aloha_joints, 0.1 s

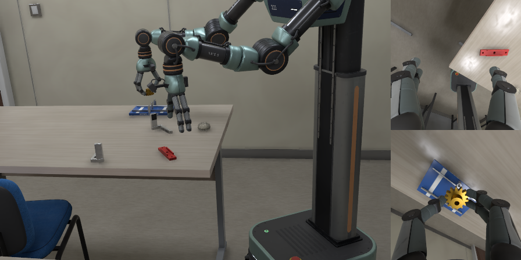R joints 26 33 67 30 -96 -23, 522 -497 862, -1 0 -100, 98 19 -1, 36, tips 0 -27 145, 12 27 146, -12 26 146. L joints 38 -10 70 -8 -108 94, 598 156 925, 0 0 -100, 0 -100 0, 126, tips 0 75 145, 12 -74 147, -12 -74 147. Torso joints 772. Base. Camera 988 1445 1366, -31 -89 -33, -94 35 -6
[0.660, -0.177, 1.226, -0.148, -1.889, 1.635, 1.00, 0.000, 0.075, 0.145, 0.012, -0.074, 0.147, -0.012, -0.074, 0.147, 0.450, 0.578, 1.164, 0.516, -1.673, -0.406, 0.29, 0.000, -0.027, 0.145, 0.012, 0.027, 0.146, -0.012, 0.026, 0.146, 0.772, 0.000, 0.000, 0.000]

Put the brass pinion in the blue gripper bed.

[0.659, -0.177, 1.226, -0.147, -1.889, 1.635, 1.00, 0.000, 0.075, 0.145, 0.012, -0.074, 0.147, -0.012, -0.074, 0.147, 0.426, 0.603, 1.127, 0.551, -1.615, -0.310, 0.17, 0.000, -0.010, 0.140, 0.012, 0.014, 0.143, -0.012, 0.013, 0.143, 0.772, 0.000, 0.000, 0.000]
